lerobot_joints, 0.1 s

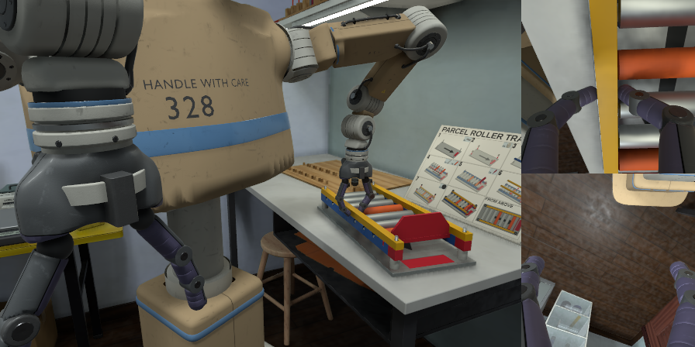R joints 133 41 -128 140 -62 15 92, 270 -276 245, 0 0 -100, 0 100 0, 126, tips 0 -74 146, 0 74 147. L joints 109 45 128 131 40 -19 -19, 70 499 75, -1 0 -100, 60 80 -1, 18, tips 0 17 146, 0 -18 146. Torso joints 573. Base. Camera 506 -373 428, -65 72 -24, 75 66 -3
{"right_j1.pos": 133.4, "right_j2.pos": 41.2, "right_j3.pos": -127.8, "right_j4.pos": 140.4, "right_j5.pos": -61.7, "right_j6.pos": 14.5, "right_j7.pos": 92.4, "right_grip.pos": 100, "right_thumb_x.pos": 0.0, "right_thumb_y.pos": -74.4, "right_thumb_z.pos": 146.1, "right_index_x.pos": 0.0, "right_index_y.pos": 73.7, "right_index_z.pos": 146.7, "left_j1.pos": 109.0, "left_j2.pos": 45.3, "left_j3.pos": 127.5, "left_j4.pos": 130.8, "left_j5.pos": 40.1, "left_j6.pos": -18.8, "left_j7.pos": -19.1, "left_grip.pos": 15, "left_thumb_x.pos": 0.0, "left_thumb_y.pos": 17.3, "left_thumb_z.pos": 145.6, "left_index_x.pos": 0.0, "left_index_y.pos": -17.6, "left_index_z.pos": 145.9, "t1.pos": 572.6, "forward.pos": 0.0, "left.pos": 0.0, "turn_left.pos": 0.0}

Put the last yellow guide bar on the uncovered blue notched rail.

{"right_j1.pos": 133.4, "right_j2.pos": 41.1, "right_j3.pos": -127.8, "right_j4.pos": 140.4, "right_j5.pos": -61.7, "right_j6.pos": 14.6, "right_j7.pos": 92.4, "right_grip.pos": 100, "right_thumb_x.pos": 0.0, "right_thumb_y.pos": -74.4, "right_thumb_z.pos": 146.1, "right_index_x.pos": 0.0, "right_index_y.pos": 73.6, "right_index_z.pos": 146.8, "left_j1.pos": 108.9, "left_j2.pos": 45.4, "left_j3.pos": 127.6, "left_j4.pos": 130.7, "left_j5.pos": 40.0, "left_j6.pos": -18.9, "left_j7.pos": -19.0, "left_grip.pos": 19, "left_thumb_x.pos": 0.0, "left_thumb_y.pos": 20.2, "left_thumb_z.pos": 145.7, "left_index_x.pos": 0.0, "left_index_y.pos": -20.6, "left_index_z.pos": 146.0, "t1.pos": 572.6, "forward.pos": 0.0, "left.pos": 0.0, "turn_left.pos": 0.0}
